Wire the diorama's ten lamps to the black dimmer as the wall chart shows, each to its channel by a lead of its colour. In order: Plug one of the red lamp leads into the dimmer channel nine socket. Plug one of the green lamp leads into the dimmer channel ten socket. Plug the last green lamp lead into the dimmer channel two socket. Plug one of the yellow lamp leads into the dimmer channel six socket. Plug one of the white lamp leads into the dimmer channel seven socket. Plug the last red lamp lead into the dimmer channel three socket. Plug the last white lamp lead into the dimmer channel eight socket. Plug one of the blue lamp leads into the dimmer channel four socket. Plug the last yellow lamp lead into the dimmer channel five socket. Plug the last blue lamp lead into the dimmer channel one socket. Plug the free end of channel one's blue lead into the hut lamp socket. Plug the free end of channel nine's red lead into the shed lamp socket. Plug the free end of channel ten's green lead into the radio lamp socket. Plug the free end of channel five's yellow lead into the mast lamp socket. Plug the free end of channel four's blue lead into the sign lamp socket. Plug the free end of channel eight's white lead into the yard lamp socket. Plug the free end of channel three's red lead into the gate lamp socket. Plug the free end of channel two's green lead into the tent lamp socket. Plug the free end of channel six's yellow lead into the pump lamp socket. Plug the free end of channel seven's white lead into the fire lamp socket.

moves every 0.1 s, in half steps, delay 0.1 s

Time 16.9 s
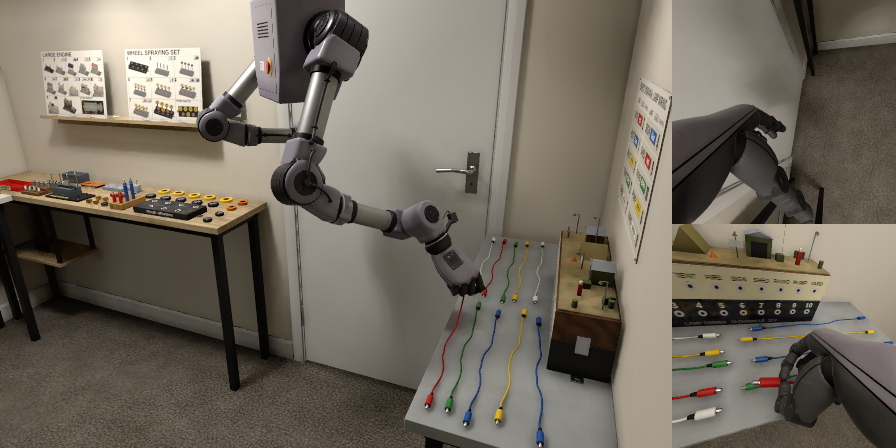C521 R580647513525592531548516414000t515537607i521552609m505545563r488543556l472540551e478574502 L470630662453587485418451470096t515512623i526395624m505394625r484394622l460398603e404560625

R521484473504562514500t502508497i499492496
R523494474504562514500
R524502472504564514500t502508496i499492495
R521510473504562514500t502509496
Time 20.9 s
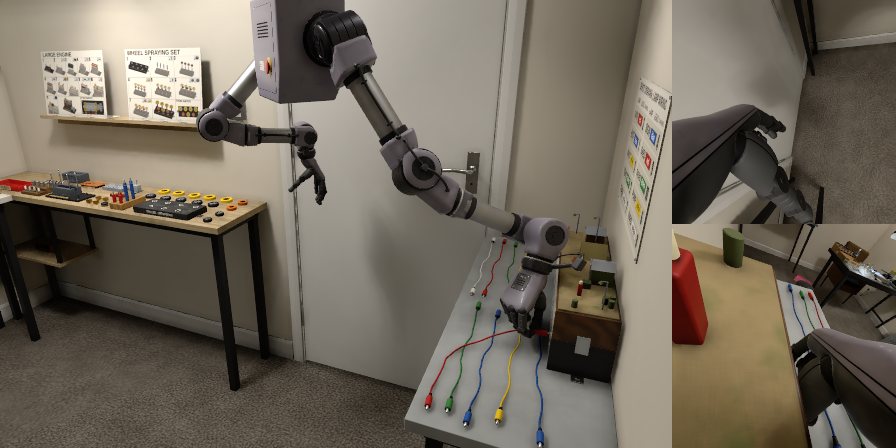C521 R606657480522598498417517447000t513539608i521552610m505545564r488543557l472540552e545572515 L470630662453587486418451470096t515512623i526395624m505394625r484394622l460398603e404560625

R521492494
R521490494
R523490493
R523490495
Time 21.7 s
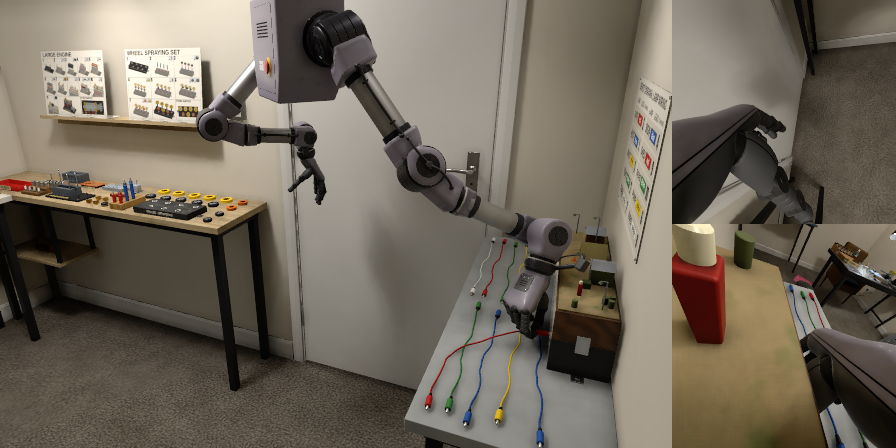C521 R608656479522598498417517447000t512541608i521553611m505545563r488543557l472540552e548571516 L470630662453587486418451470096t515512623i526395624m505394625r484394622l460398603e404560625

hold
hold
R507496498
R499500502500500500500t504502498i499493495m500499502r500499502l500499502
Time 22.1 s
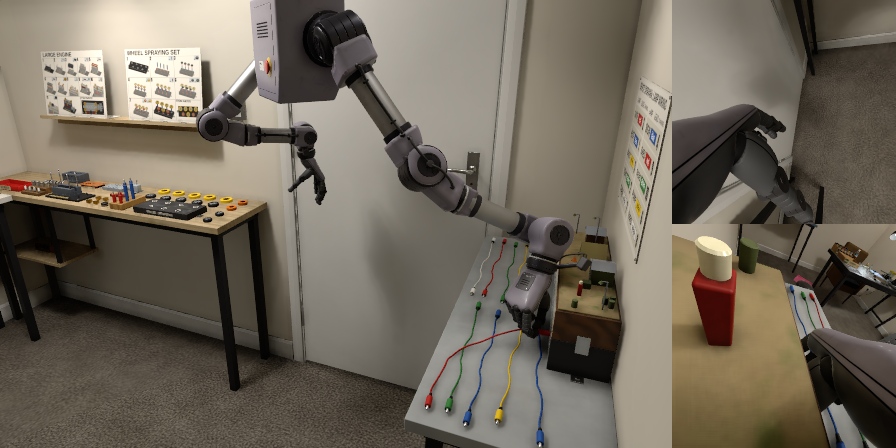C521 R608656479522598498417517447000t512541608i521553611m505545563r488543556l472540551e548571516 L470630662453587486418451470096t515512623i526395624m505394625r484394622l460398603e404560625

R497500501t503494500i500503498m500500506r500499505l500499504
R497496501t503489502i501510499m500498508r500497507l500500506
R490480505500498500500t502489502i501511500m500499508r500498507l500500506
R475464511500492500500t502490502r500499505l500499504
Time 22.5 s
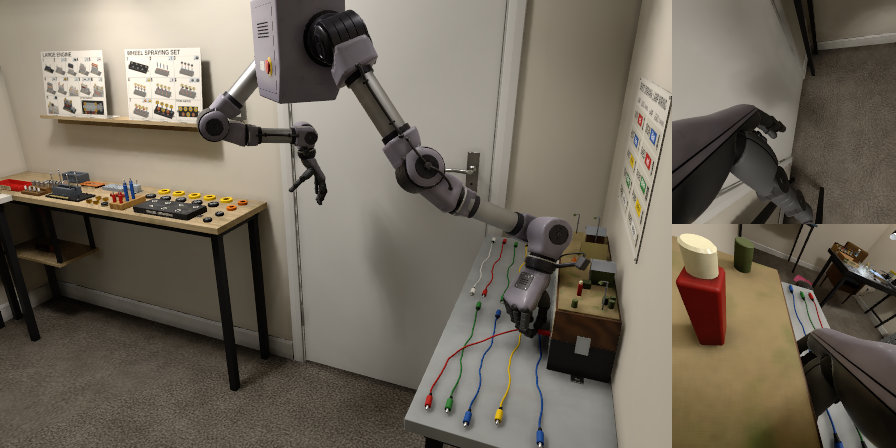C521 R607654480522598498417517447006t515531609i522562610m505543572r489540563l473539557e545572514 L471630662453587485418451470096t515512623i526395624m505394625r484394622l460398603e404560625

R446464524500478500500t500497499l500498503
R427472537500466500500t500500499
R430486540499454496500
R454498538498446493500m500500501
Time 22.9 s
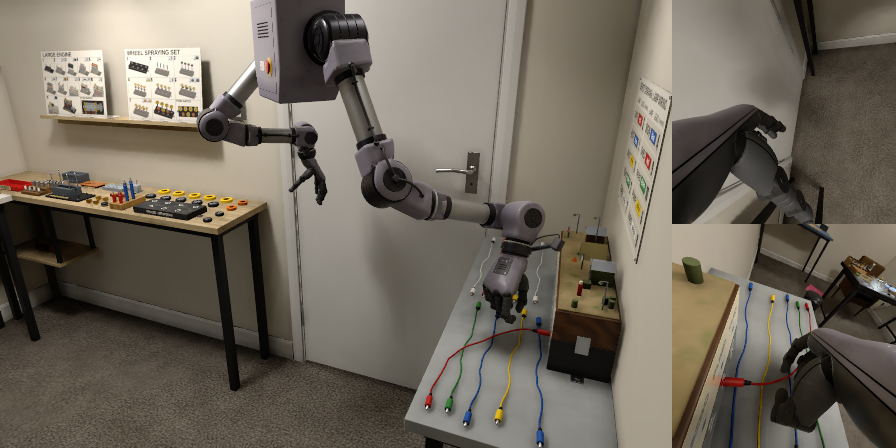C521 R596648485522597501428517433011t516528609i522564610m505543574r489540566l473537560e527576506 L470630662453587485418451470096t515512623i526395624m505394625r484394622l460398603e404560625

R470506534499440491500
R481510534499440489500
R486510529497442489500
R488510530497442489500
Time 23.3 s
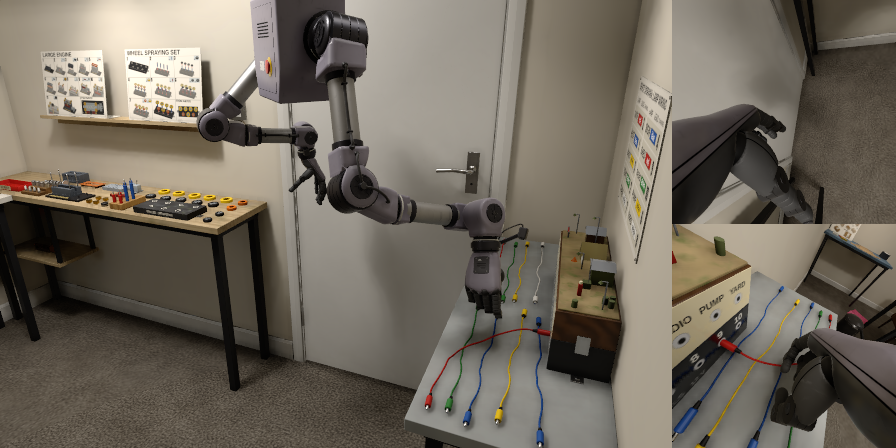C521 R590649493527596510464520409010t516528608i522564610m505543575r489540566l473537560e509579503 L470630662453587485418451470096t515512623i526395624m505394625r484394622l460398603e404560625

R486510529497440489500
R486512529497442489500
R488512530498442487500
R489510528500442487500
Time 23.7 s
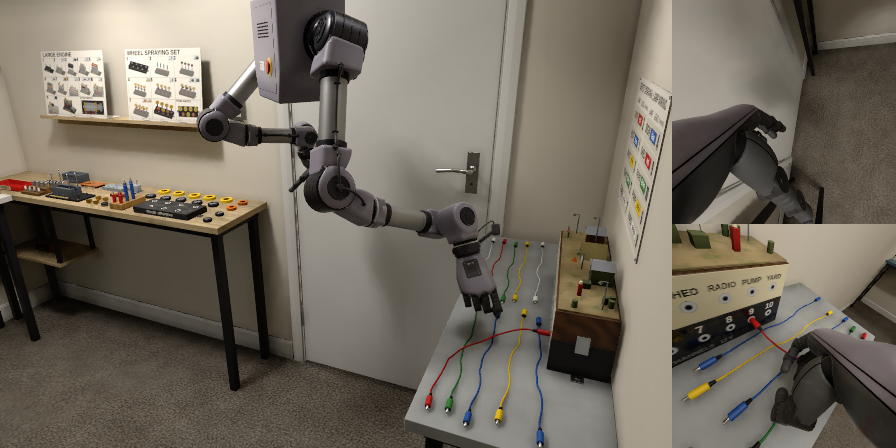C521 R588652500528594521514518403010t516528608i522564610m505543575r489540566l473537560e493577502 L471630662453587486418451470096t515512623i526395624m505394625r484394622l460398603e404560625

R487510527499442489500
R489510528497442489500
R488510530497442489500
R489510526499446489500
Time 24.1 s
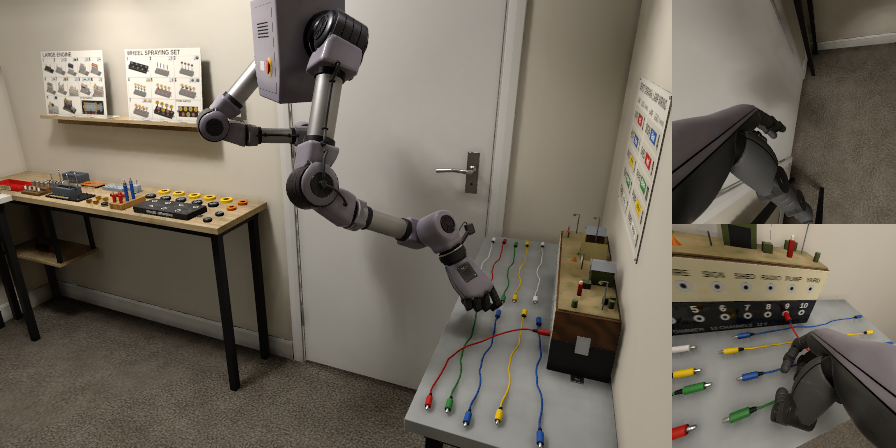C521 R585654507523592530554513417010t516528608i522564610m505543575r489540566l473537560e486574499 L470630662453587485418451470096t515512623i526395624m505394625r484394622l460398603e404560625

R491510520499454491500
R493506515500468494500
R497502510501482496500
R499502502
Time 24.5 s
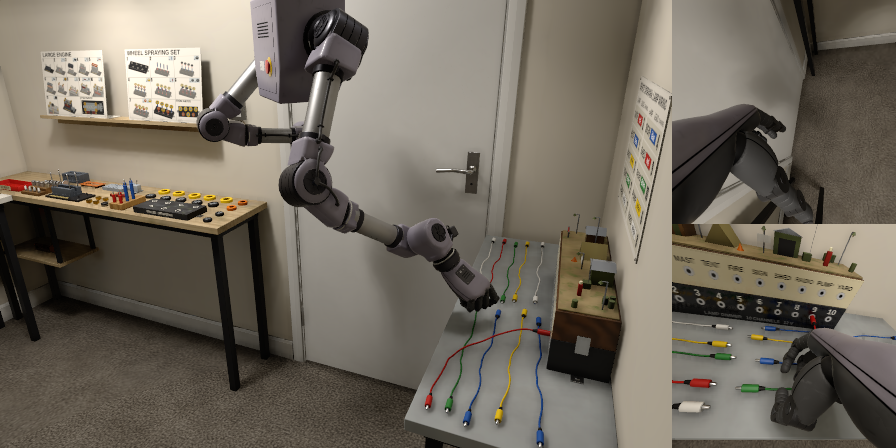C521 R583655511519592535574510434010t516528608i522564610m505543575r489540566l473537560e483573497 L471630662453587485418451470096t515512623i526395624m505394625r484394622l460398603e404560625

hold
hold
hold
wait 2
R508514513
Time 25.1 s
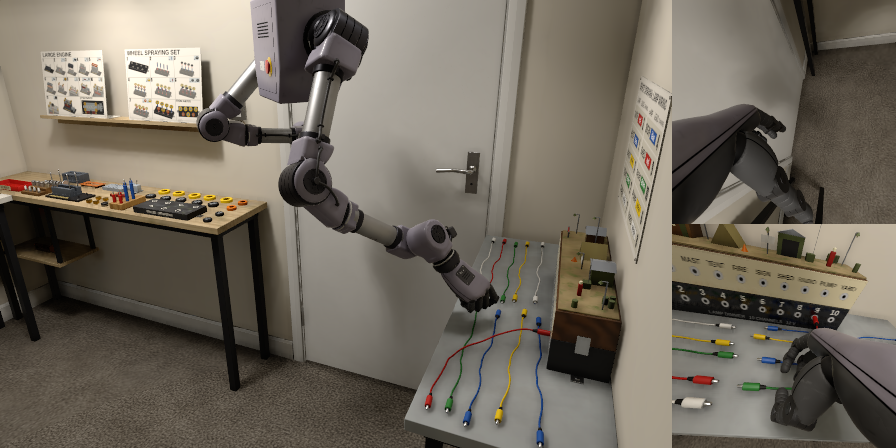C521 R583655511519591536575510434010t516528608i522564610m505543575r489540566l473537560e483573497 L471630662453587486418451470096t515512623i526395624m505394625r484394622l460398603e404560625

R515528526500498500500
R517536533
R512538527
R507532517
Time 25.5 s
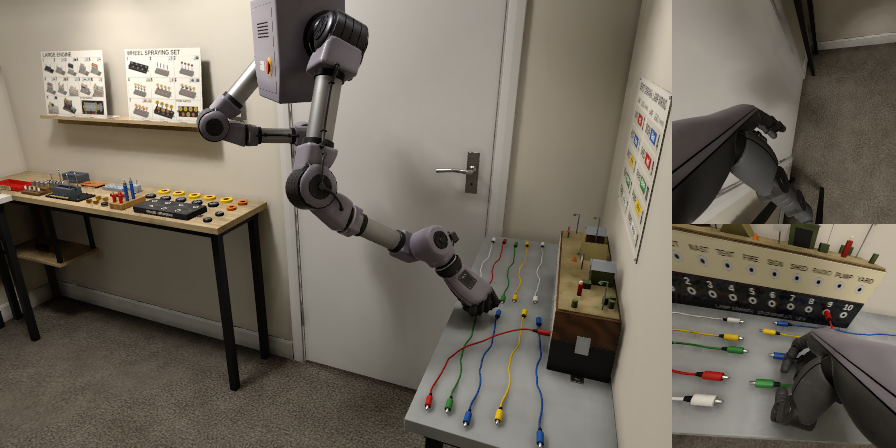C521 R586661516519591536575510435010t516528608i522564610m505543575r489540566l473537560e486577504 L471630662453587486418451470096t515512623i526395624m505394625r484394622l460398603e404560625

R504524508
R500514500
hold
hold
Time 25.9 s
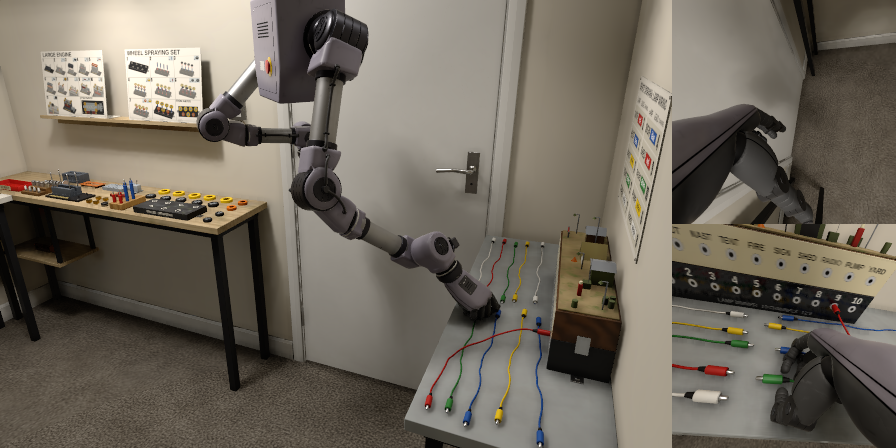C521 R587665517519591536575510435010t516528608i522563609m505543575r489540566l473537560e488579508 L471630662453587485418451470096t515512623i526395624m505394625r484394622l460398603e404560625

R498508499t500501500i500499501
Rt500504500i500496501
R498510499
Rt499504501i499496501
Ri499496501
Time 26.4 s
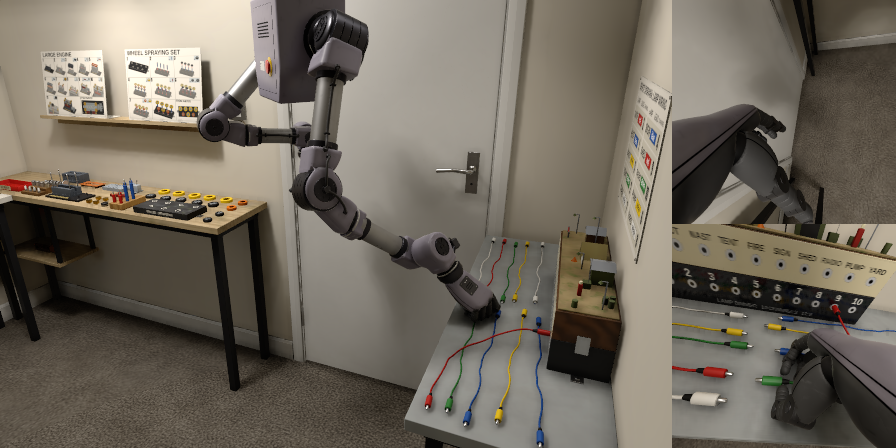C521 R588665517520591536575509435005t516532608i522560609m505543575r489540566l473537560e489579508 L471630662453587485418451470096t515512623i526395624m505394625r484394622l460398603e404560625

hold
Rt500502501i500496501
Rt500503501i500496501
Ri499496501
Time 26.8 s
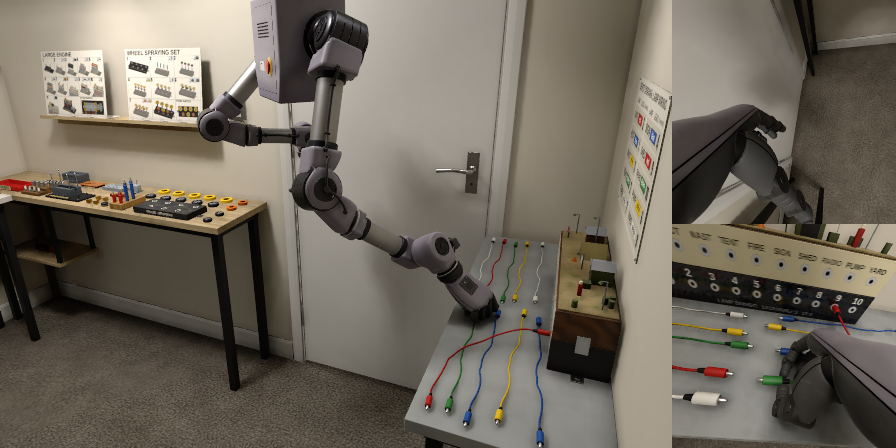C521 R588665517520591536575509435001t516533608i522555609m505543575r489540566l473537560e489579508 L471630662453587485418451470096t515512623i526395624m505394625r484394622l460398603e404560625

Rt499500500i500499500m500500499
R493510502t500503499i500498498m500500498r500500498l500500498
Rm500500497r500500497
R494504500t500504499i500496499m500500497l500500497
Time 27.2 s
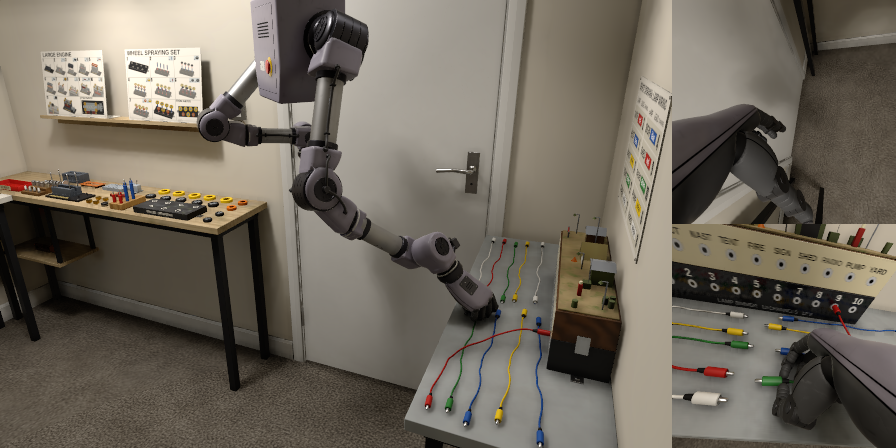C521 R588665517520591536575510435000t516534607i522555608m505543573r489540564l473537558e489579508 L471630662453587485418451470096t515512623i526395624m505394625r484394622l460398603e404560625

R495482496m500500497r500501498
R494454492500502500500
R497428478501518503500t501506498i500494497m500500497r500500497l500500498
R497418465504538508500t501507498i500494497m500500497r500500497l500500498
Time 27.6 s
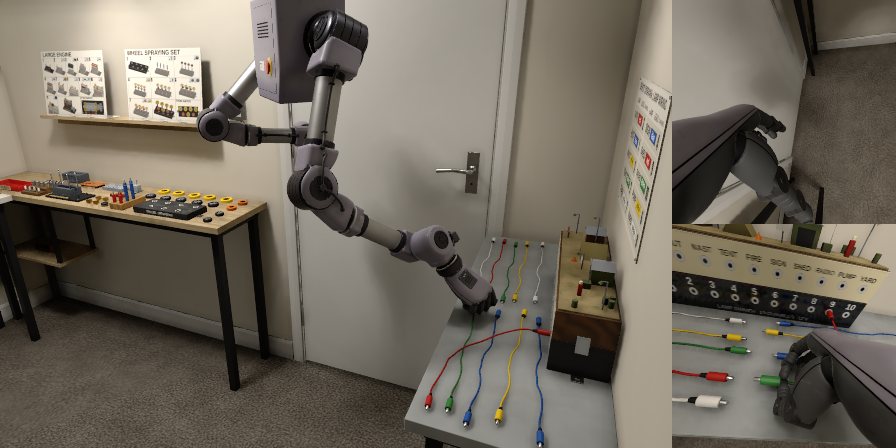C521 R587657515521591535572510431000t516535608i521553609m505543569r489541561l473537556e485576503 L471630662453587485418451470096t515512623i526395624m505394625r484394622l460398603e404560625

R498432461504552512500t501508497m500500497l500500498
R497454463504560512500i499493496m500500497r500501497l500501498
R499470464504564512500t502508497i500492495l500501498
R501480465504564514500i499491495m500501498r500501498l500501498
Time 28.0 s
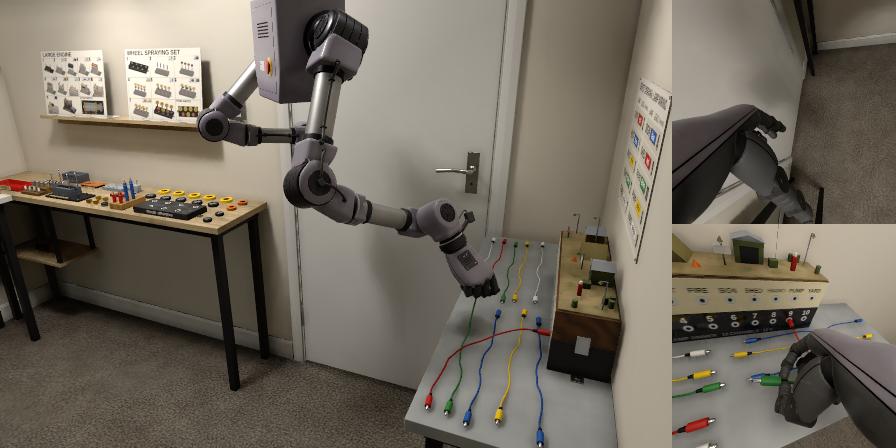C521 R586646508526592530542517411000t515537607i521553609m505543566r488541558l473538554e486574498 L471630662453587485418451470096t515512623i526395624m505394625r484394622l460398603e404560625

R502490463504566514500t502508497m500501498r500501499
R501500465502564513500r500501499l500501499
R502508463502566513500
R504514463504566514500
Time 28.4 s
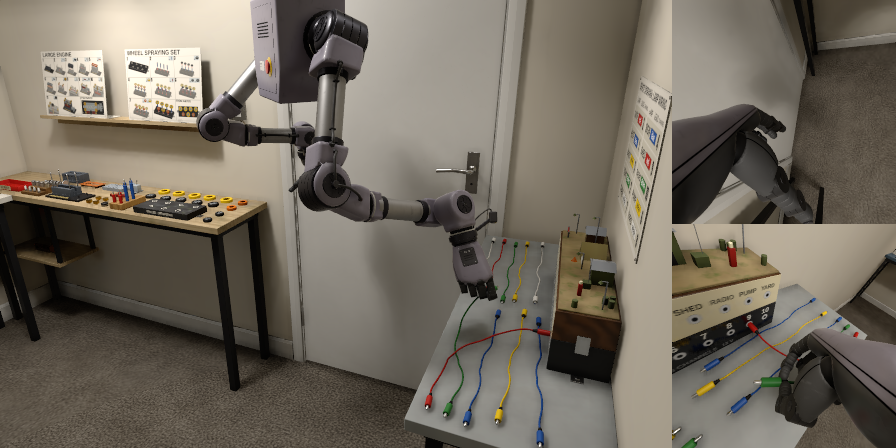C521 R586645499529594519494522403000t514537607i521552610m505544563r488543556l472539552e494576499 L470630662453587486418451470096t515512623i526395624m505394625r484394622l460398603e404560625

R502516463504564514500
R502516461504564514500
R507518458503560511500
R512522456501556509500
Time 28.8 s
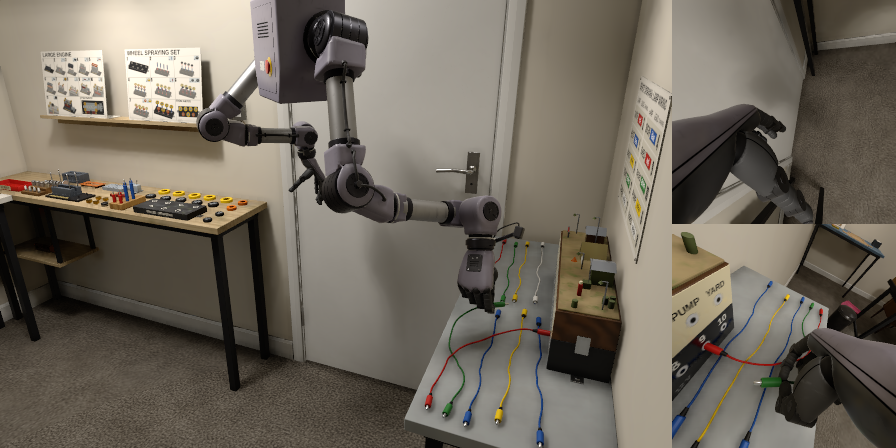C521 R587648491527596509448522417000t514537607i521552610m505544563r488543556l472539552e506577500 L471630662453587486418451470096t515512623i526395624m505394625r484394622l460398603e404560625

R515524454503546505500
R516522459501534503500
R509514473499520502500
hold
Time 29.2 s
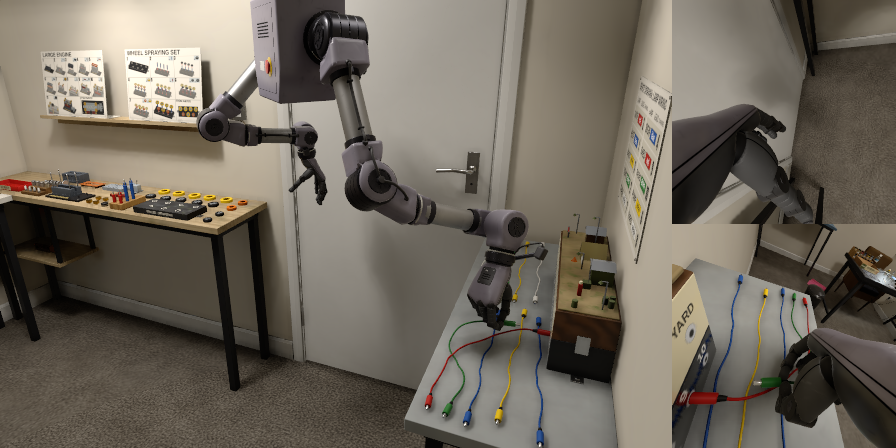C521 R590653481525597502424521438000t514537607i521552610m505544563r488543556l472539552e520576500 L471630662453587485418451470096t515512623i526395624m505394625r484394622l460398603e404560625

Rt502507497i499492495m500501499l500501499
Rt502504499i500495497
Rt502503499
Ri500495498m500500501l500500501
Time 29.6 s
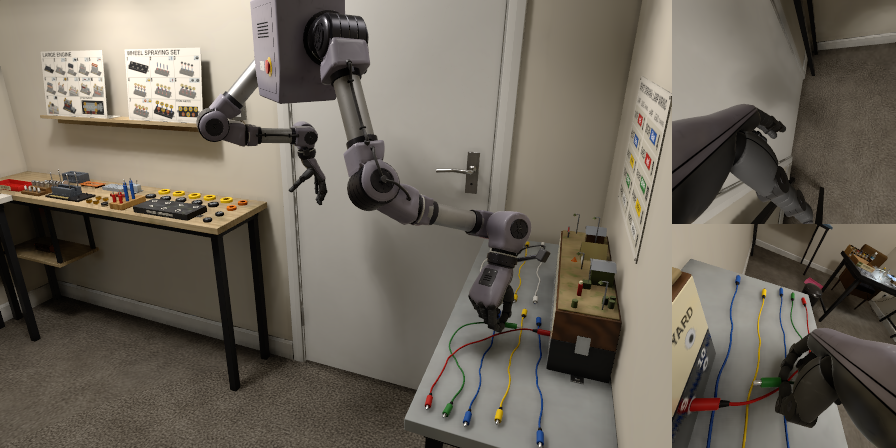C521 R590653481525597501424521439000t514537608i521552610m505545562r488543556l472540551e520576500 L471630662453587486418451470096t515512623i526395624m505394625r484394622l460398603e404560625

Rr500500501
hold
hold
R515508480500504500500
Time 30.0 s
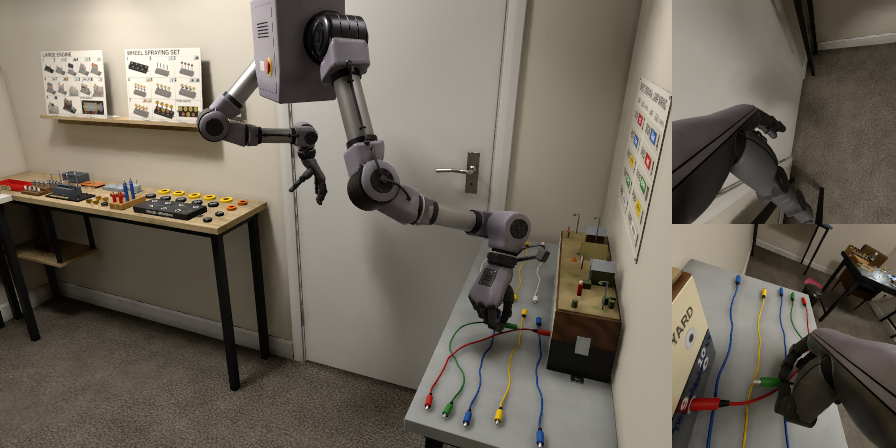C521 R590653481525597501424521438000t515537608i521552610m505545563r488543557l472540552e520576500 L471630662453587485418451470096t515512623i526395624m505394625r484394622l460398603e404560625

R529514461500508500500
R536512455t501505498i499495496m500499501
R534512461497502501500t502506498i500494496
R528508471t502507497i500493495m500500499r500500499l500500499
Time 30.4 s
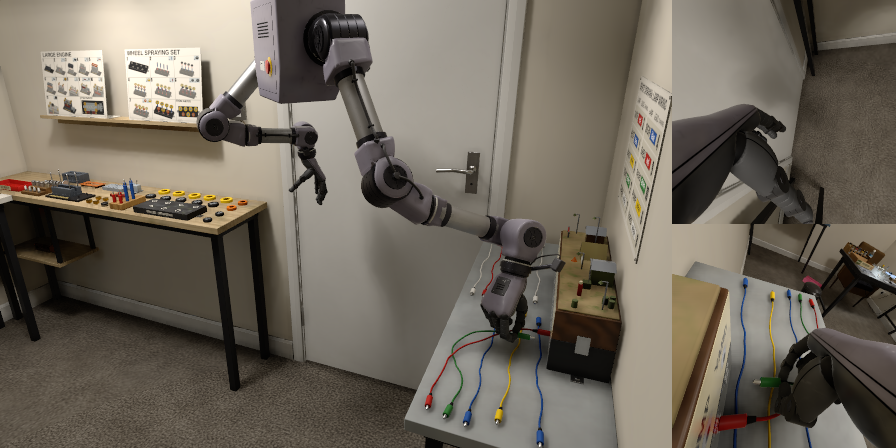C521 R596656473525597500422520441000t514537608i521552610m505544564r488543557l472540552e530574503 L470630662453587485418451470096t515512623i526395624m505394625r484394622l460398603e404560625

R523502487t502508497i499492495
R515500492t502507497i500493496
R512500496t502504498i500495497
R510498495m500500501
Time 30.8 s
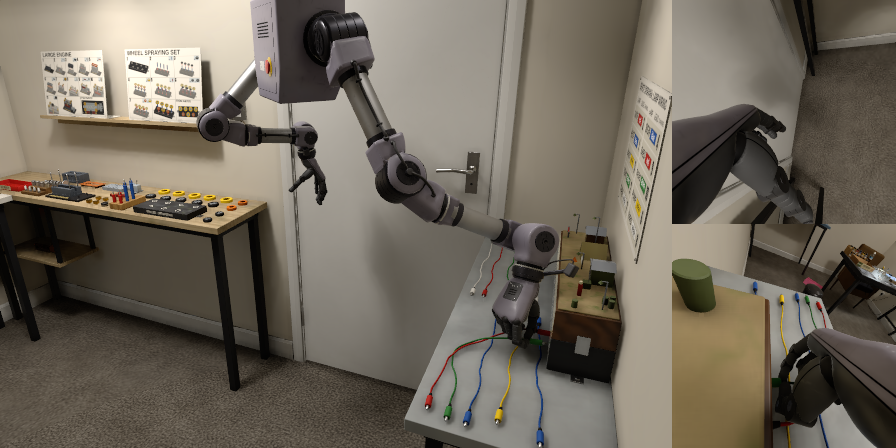C521 R600657470524597500422520441000t514537608i521552610m505545563r488543556l472540551e536573505 L471630662453587486418451470096t515512623i526395624m505394625r484394622l460398603e404560625

R509498497r500500501l500500501
R509498497
R511496497t502506498i500494496
R509496497501500498500i499493496r500500499
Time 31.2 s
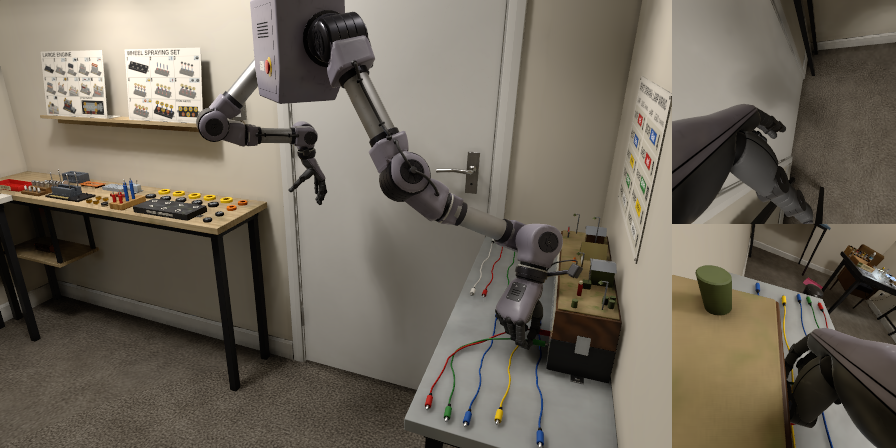C521 R602656470524597500421519441000t514537608i521552610m505545564r488543557l472540552e538573506 L470630662453587486418451470096t515512623i526395624m505394625r484394622l460398603e404560625

Rt502507497i499492495m500500499l500500499
Rt502507497i499491494
Rt503508496i499490493
hold
R511498497t503508496
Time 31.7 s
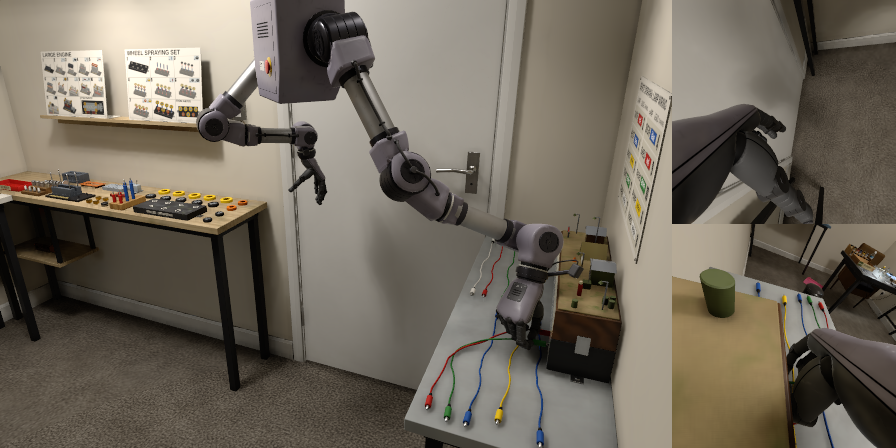C521 R602656470525597500421520441000t514538608i521553610m505545563r488543556l472540551e538573506 L470630662453587486418451470096t515512623i526395624m505394625r484394622l460398603e404560625

R516498497
R520496496
R520492496
R521490494
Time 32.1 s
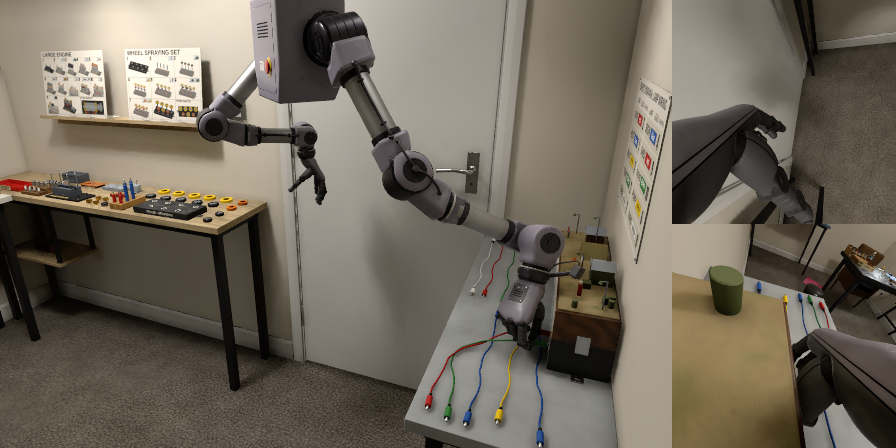C521 R602657469524597500421520442000t513539607i521553610m505545563r488543556l472540551e540572507 L470630662453587486418451470096t515512623i526395624m505394625r484394622l460398603e404560625

R523490495
R523492495
R518492495
hold
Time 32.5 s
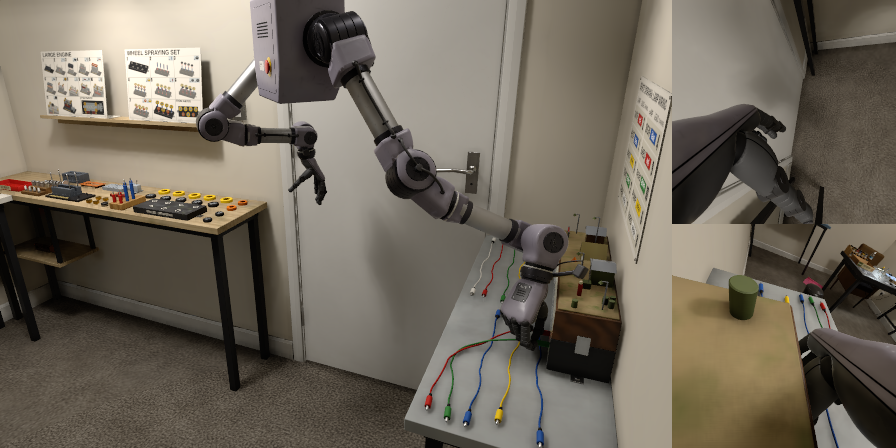C521 R604657469524597500421520442000t513539607i521553610m505545563r488543556l472540551e541572507 L470630662453587486418451470096t515512623i526395624m505394625r484394622l460398603e404560625

R518490497
hold
R518490497
hold
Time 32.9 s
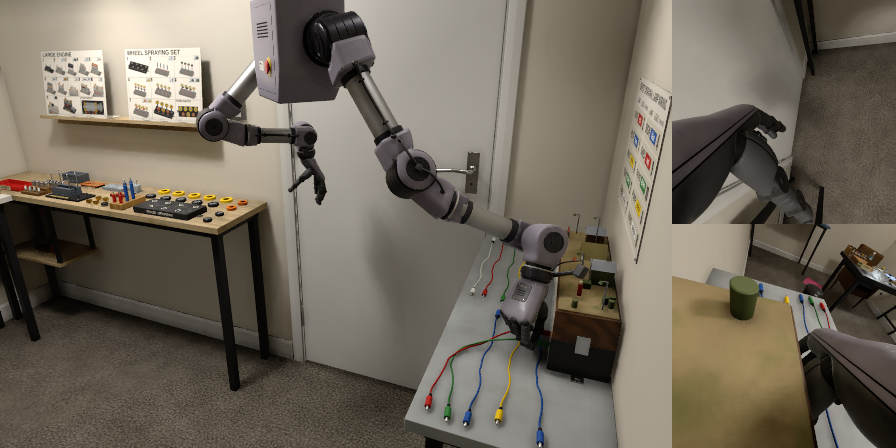C521 R604656469524597500421520442000t513539607i521554610m505545563r488543556l472540551e541571507 L470630662453587486418451470096t515512623i526395624m505394625r484394622l460398603e404560625

Rt504506498i499488493
R516492497t503505499i499491495
R509496499t501502499i500497498
R497496501500498500500t500499500i500500499
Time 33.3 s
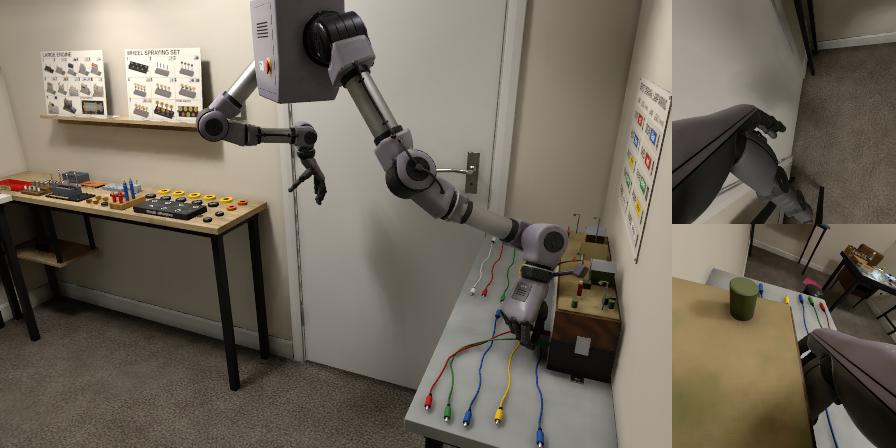C521 R604656469524597500421520442000t513540607i521554611m505545563r488543556l472540551e541572507 L470630662453587486418451470096t515512623i526395624m505394625r484394622l460398603e404560625

R487478508i500501500
R472456514500494500500t500499500
R452444524500482500500t500498500i500501500
R434444535502470501500t501495500i501505499m500499505r500499504l500499503
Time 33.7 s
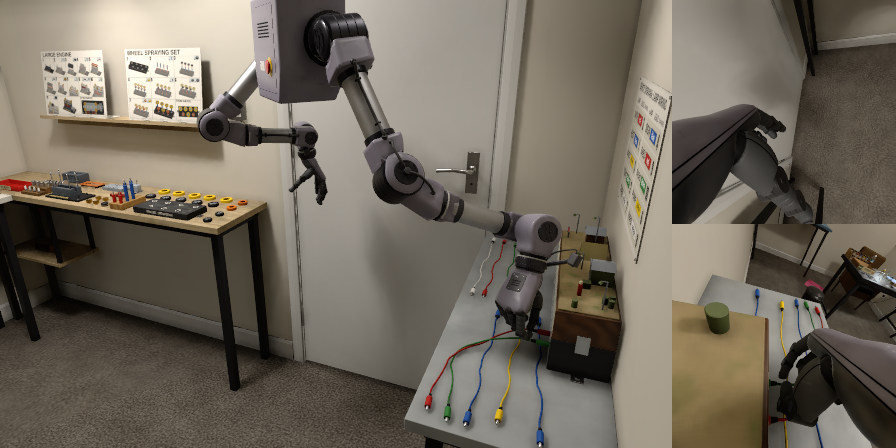C521 R600650471525597500424520439000t513538607i522555611m505545563r488543556l472540551e533572502 L471630662453587485418451470096t515512623i526395624m505394625r484394622l460398603e404560625

R438456547501456503500t502491501i501508499m500498507r500499505l501498505
R460476557501446503500t502489501i501510499m500498507r500499505l501498506
R480494567501438503500t501488502i501510500m500500506r500499505l500499505
R493506567501434503500t501489500i501510500r500499505
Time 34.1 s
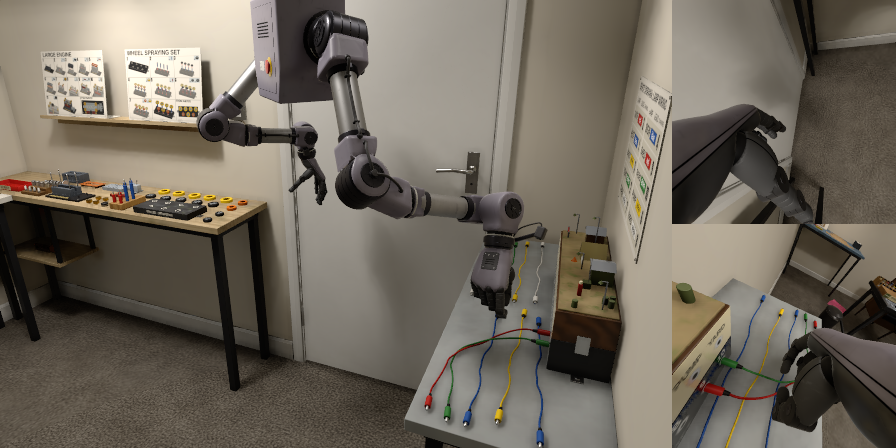C521 R589642482522597509449519416011t515528608i523565609m505543570r488541561l473538557e514571491 L471630662453587485418451470096t515512623i526395624m505394625r484394622l460398603e404560625

R500512563499436502500t500489501i501510500m500501503l500500502
R502512564499438502500t500489505i501510503
R500514563500438500500t500489510i501511508
R502514564500436500500t500489513i501510512
